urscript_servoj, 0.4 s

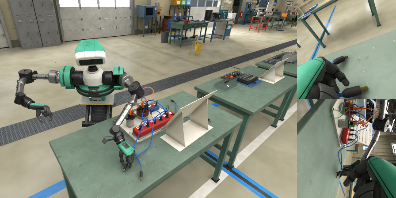R joints 46 95 -39 116 153 -52 -133, 466 -247 179, 66 40 -64, -42 90 12, 15, tips 15 26 124, 15 69 125, 6 43 74, -10 40 66, -21 39 59. L joints 108 29 -124 67 57 -60 112, 722 275 24, 23 -1 -97, -61 -78 -14, 20, tips 15 -22 124, 15 -71 125, 7 -44 74, -10 -41 66, -21 -39 60. Torso joints 196. Base. Camera 1520 314 917, -87 8 -48, 8 100 4
servoj([0.8066, 1.6569, -0.6838, 2.0179, 2.6731, -0.9081, -2.3194]) # right
rq_move(215) # right
set_thumb([0.015, 0.026, 0.124]) # right
set_index([0.015, 0.069, 0.125]) # right
set_middle([0.006, 0.043, 0.074]) # right
set_ring([-0.010, 0.040, 0.066]) # right
set_little([-0.021, 0.039, 0.059]) # right
servoj([1.8766, 0.5022, -2.1581, 1.1633, 0.9976, -1.0538, 1.9518]) # left
rq_move(201) # left
set_thumb([0.015, -0.022, 0.124]) # left
set_index([0.015, -0.071, 0.125]) # left
set_middle([0.007, -0.044, 0.074]) # left
set_ring([-0.010, -0.041, 0.066]) # left
set_little([-0.021, -0.039, 0.060]) # left
set_torso([0.196])
set_base([0.000, 0.000, 0.0000])

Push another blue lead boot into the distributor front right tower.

rq_move(214) # right
set_index([0.014, 0.069, 0.125]) # right
set_middle([0.006, 0.044, 0.074]) # right
set_ring([-0.010, 0.040, 0.065]) # right
servoj([1.8800, 0.5072, -2.1498, 1.1681, 1.0086, -1.0560, 1.9431]) # left
rq_move(216) # left
set_thumb([0.015, -0.026, 0.124]) # left
set_index([0.015, -0.067, 0.125]) # left
set_little([-0.021, -0.039, 0.059]) # left
set_base([0.000, 0.000, -0.0004])
